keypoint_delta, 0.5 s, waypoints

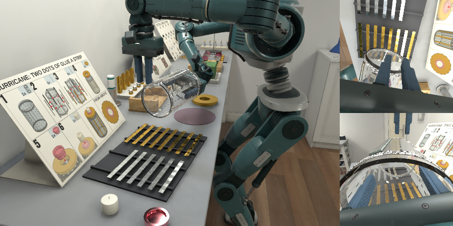R 22 303 902, -55 1 -83, -81 -25 53, 82. L -75 230 785, 2 100 2, -88 1 47, 19. Base. Camera 459, 0 40 92, 100 0 0

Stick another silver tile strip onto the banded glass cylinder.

R500499500500556500499438502 L450662405496500495498500499 B500500500
